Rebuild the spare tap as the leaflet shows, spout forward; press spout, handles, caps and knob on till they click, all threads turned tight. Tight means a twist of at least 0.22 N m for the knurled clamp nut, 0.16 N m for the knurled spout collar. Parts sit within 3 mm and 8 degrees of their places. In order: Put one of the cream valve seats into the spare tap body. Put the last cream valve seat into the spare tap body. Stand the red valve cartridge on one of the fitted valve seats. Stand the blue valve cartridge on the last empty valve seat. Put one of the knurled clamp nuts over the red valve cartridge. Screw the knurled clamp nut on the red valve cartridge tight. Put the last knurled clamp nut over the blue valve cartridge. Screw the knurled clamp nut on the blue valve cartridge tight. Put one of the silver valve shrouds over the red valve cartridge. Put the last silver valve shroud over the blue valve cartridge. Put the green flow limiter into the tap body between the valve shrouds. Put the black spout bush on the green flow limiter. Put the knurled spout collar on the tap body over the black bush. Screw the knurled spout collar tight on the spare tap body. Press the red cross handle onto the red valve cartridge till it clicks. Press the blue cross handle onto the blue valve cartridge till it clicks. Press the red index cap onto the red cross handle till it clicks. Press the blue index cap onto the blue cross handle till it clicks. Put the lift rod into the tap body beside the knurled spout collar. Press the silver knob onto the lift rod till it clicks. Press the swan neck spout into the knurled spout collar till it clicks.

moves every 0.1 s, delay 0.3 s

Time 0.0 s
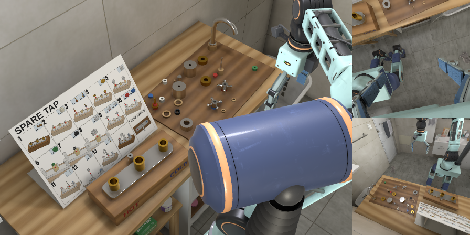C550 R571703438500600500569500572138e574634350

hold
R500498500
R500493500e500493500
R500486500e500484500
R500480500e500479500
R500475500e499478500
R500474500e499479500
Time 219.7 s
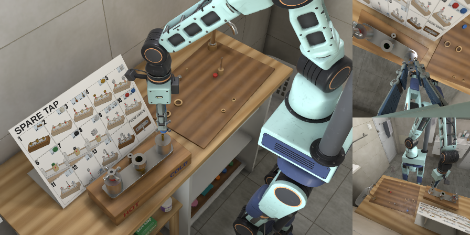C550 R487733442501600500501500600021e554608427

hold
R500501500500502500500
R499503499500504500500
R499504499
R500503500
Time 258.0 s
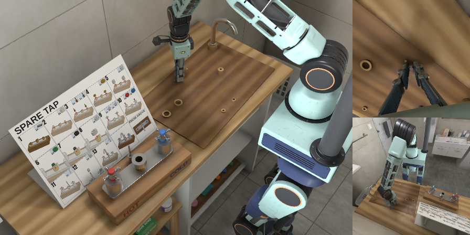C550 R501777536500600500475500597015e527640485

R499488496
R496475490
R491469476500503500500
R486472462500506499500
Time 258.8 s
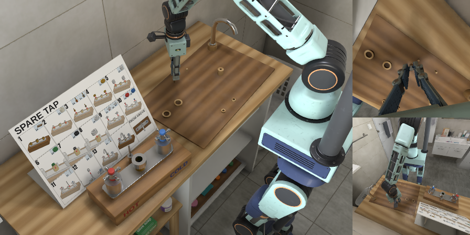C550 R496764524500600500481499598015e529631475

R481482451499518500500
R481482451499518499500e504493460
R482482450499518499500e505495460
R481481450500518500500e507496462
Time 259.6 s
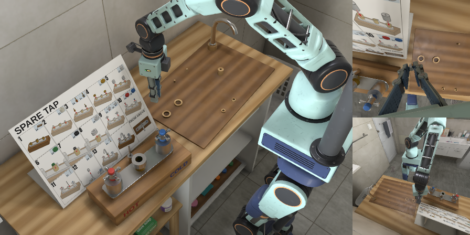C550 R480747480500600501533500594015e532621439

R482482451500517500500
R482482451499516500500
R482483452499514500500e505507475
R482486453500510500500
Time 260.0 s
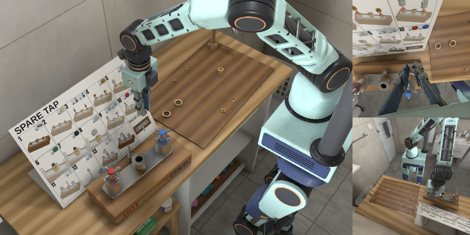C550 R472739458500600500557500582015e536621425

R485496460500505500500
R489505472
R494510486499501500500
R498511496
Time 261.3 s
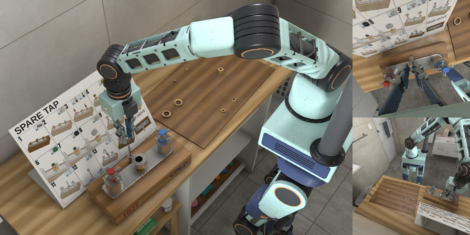C550 R461736432500600500572500570015e537627410

R500505500
R500504500
R500503500
R500503500
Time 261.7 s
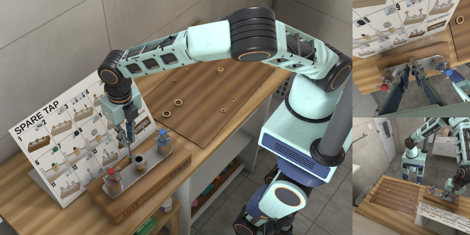C550 R462741432500600500572500569015e536629410

R500504500
hold
hold
hold
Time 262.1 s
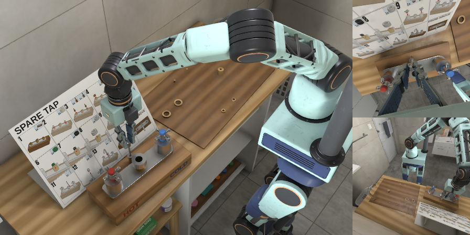C550 R461743432500600500572500570015e535630410

R500504500
R500509500
R500510500
R500508500
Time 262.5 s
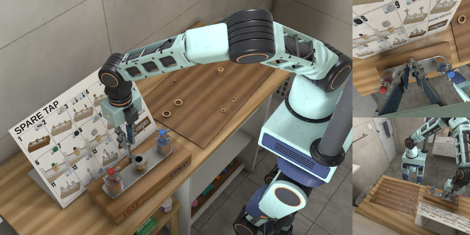C550 R461743432500600500572500570015e535630410

R500508500
hold
hold
R500505500
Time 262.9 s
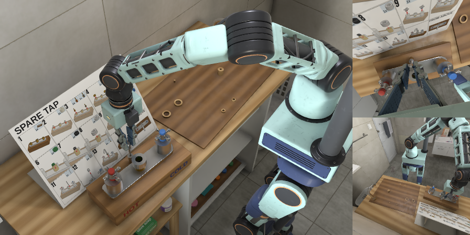C550 R461745432500600500572500570015e534631410

R500502500
R500499500
R500498500
R500497500
hold
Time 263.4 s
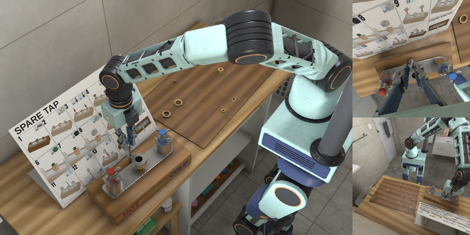C550 R461745432500600500572500570015e534631410

hold
R500497500500500500514
hold
hold
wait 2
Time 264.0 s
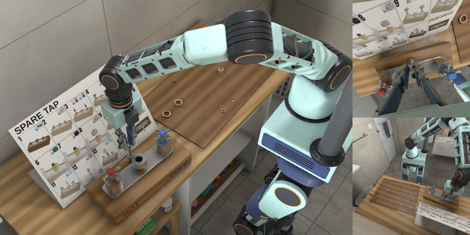C550 R461745432500600500572500570015e534630410

hold
R501494501e502499498
R501482502e507494499
R506476512
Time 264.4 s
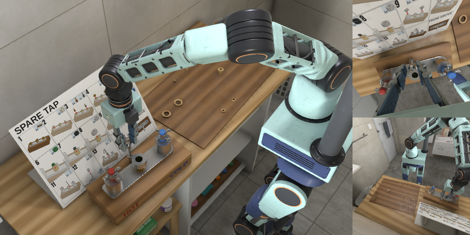C550 R461744432500600500572500570029e534630410

R515477529
R520483542500499500505
R522490546
R523495547e504487519
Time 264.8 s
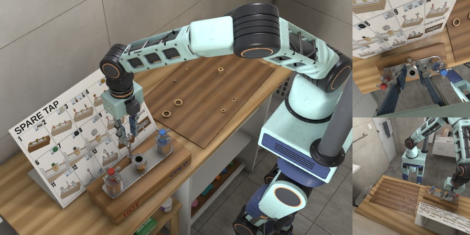C550 R463738434500600500572500570029e537627411

R523496547500499499500e503490518
R524496548e502490520
R524496548500498499500e502491521
R523496549
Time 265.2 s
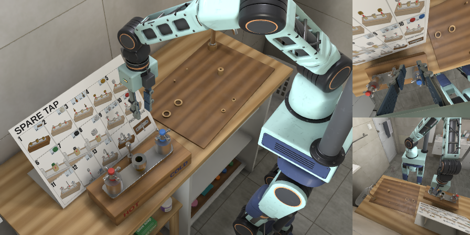C550 R473732457499600500571501570034e541619420

R523497548501499500500
R523496547501498500500
R524496547
R524496549e498498522
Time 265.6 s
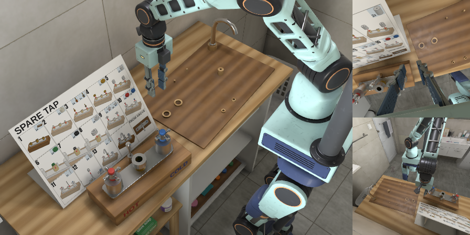C550 R484731478500600499569501572034e542615430

R523497548500499500500e497500522
R523497547500498500500e497501523
R523496548501498500500
R523496548501498499500
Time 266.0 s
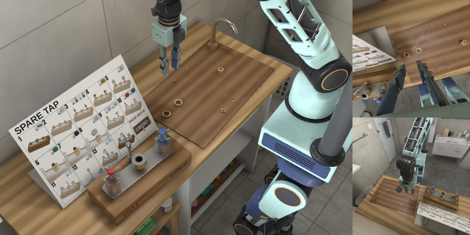C550 R494729499500600500568501573034e542612441

R523496547
R524496548501499500500
R524496548501498500500
R524496548e496509529
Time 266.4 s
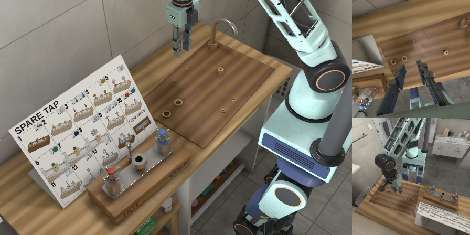C550 R503728518500600499566500575034e541613452

R523497548500498500500e496510530
R523497547e499510531
R524496548501499500500e501511532
R524496547501499500500e503513533
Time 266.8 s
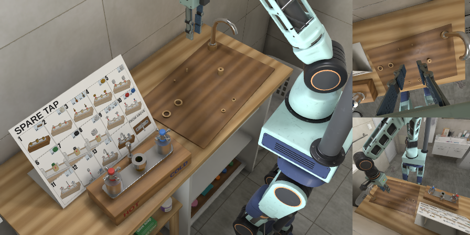C550 R515726542500600500564500577034e540616466

R523496547501499500500e504514534
R523497547501499500500e505516535
R523499546e507518536
R519505539e507518532
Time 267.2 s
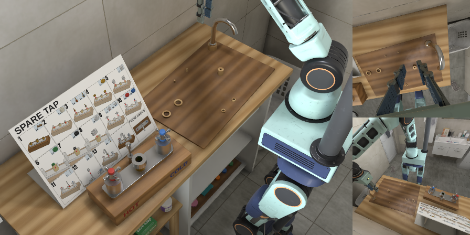C550 R525724563500600499562500578034e540621481

R514511529e504517525
R508514517
R503513507
R500509502
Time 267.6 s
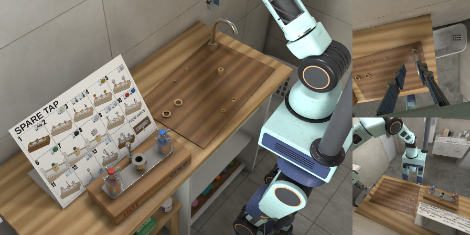C550 R534725581500600499562500579034e543629496

hold
R500501500
R500500499500499500500
hold
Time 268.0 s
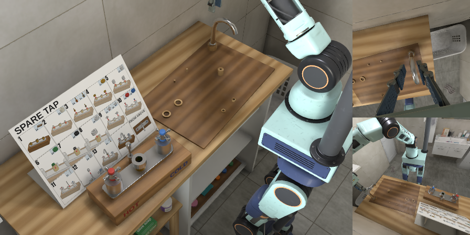C550 R536730584500600500562500579034e543633501

R500500500500500500500
R500506500
R500516500
R500529500
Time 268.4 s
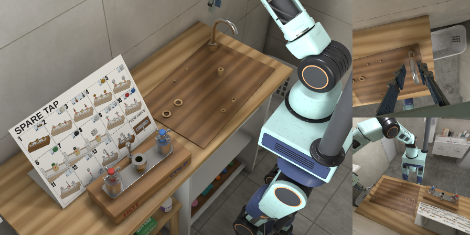C550 R536730584500600500561500579034e543633501

R500538500
R500543500
R500543500e493520509
R500542500e492521508
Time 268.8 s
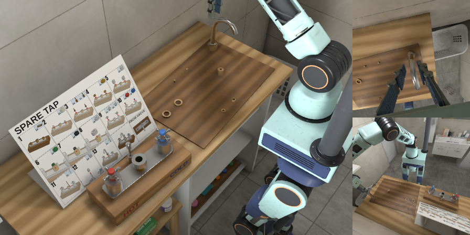C550 R536739584500600500561500579034e542636502

R499539500
R500534500
R500528500
R500520500
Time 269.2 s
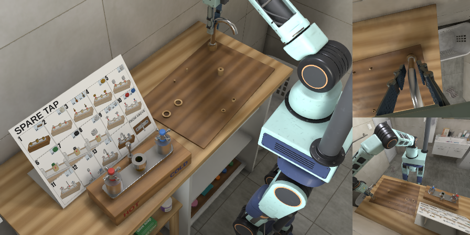C550 R536756584500600500561500579034e539645507

R499513500
R500508500
R500503500
hold
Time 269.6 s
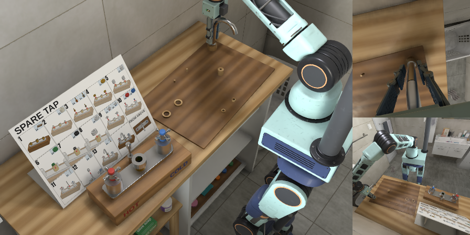C550 R536769584500600500561500579034e539651510

R500499500500500500474
hold
hold
hold
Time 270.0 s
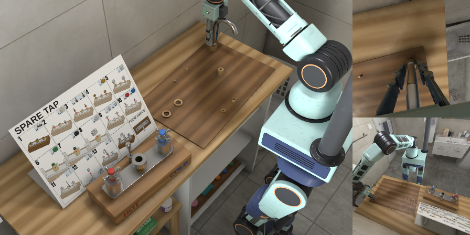C550 R536770584500600500561500579034e539652510

hold
hold
hold
hold
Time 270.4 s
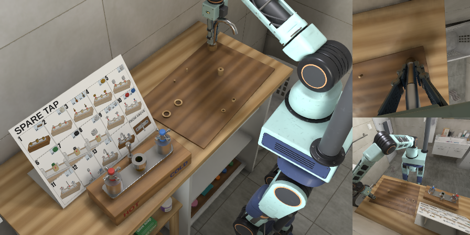C550 R536770584500600500561500579019e539652510

R500487500
R499474497
R493466485
R487467470e492470470
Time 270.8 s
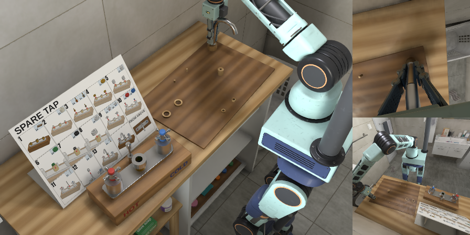C550 R536770584500600500561500579018e539652510

R483473460e489470463
R481482454499501499500e489474462
R480487452e491477462
R479489451499501500500e493479462
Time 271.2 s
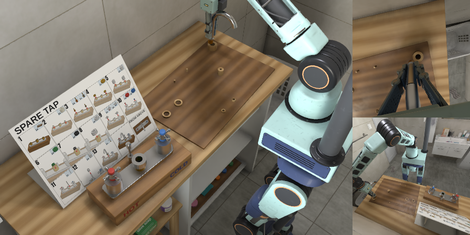C550 R532756575500600501561500579018e538642502

R479489450499501500500
R480489451499501499500
R480488451499502499500
R479488450
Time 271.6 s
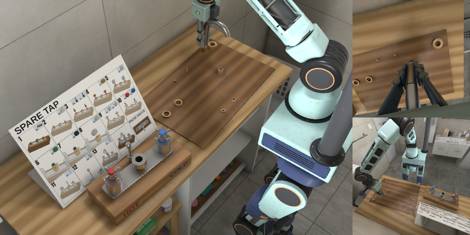C550 R524751557499600501562500578018e534630485

R479489450499501499500e502487463
R479489451499501499500e502489464
R479489451499502500500e505490465
R480489452499502500500
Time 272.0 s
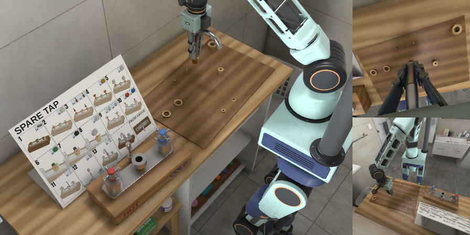C550 R514745532500600501564499577018e535621468

R480489451
R479489451499501499500
R479489451499502499500
R479489451e509496471
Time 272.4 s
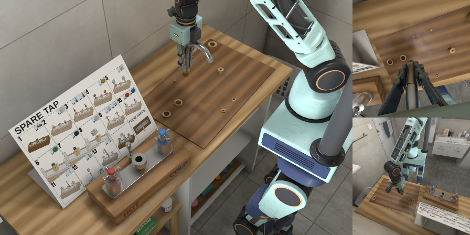C550 R506741513500600501566500575018e537616451

R480488451499501500500e509497472
R480488451499501500500e510498475
R480489452499501500500e509499477
R479489451499502500500
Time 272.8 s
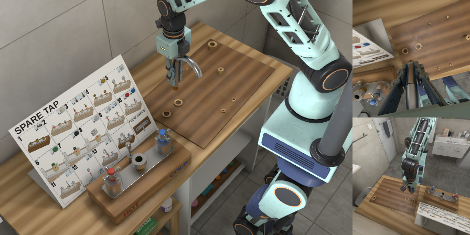C550 R496736489501600500568499574018e542613438

R479489450
R480489451499501500500
R480490452499501500500
R480491452499501500500e502508479
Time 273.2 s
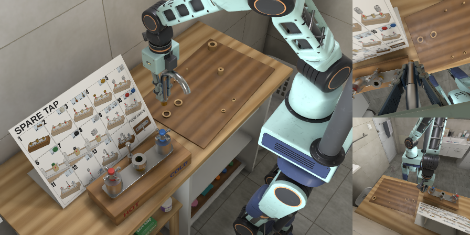C550 R487731467501600500570500572018e546612426

R479494450499501500500
R480499451499501500500
R481510455
R483520460
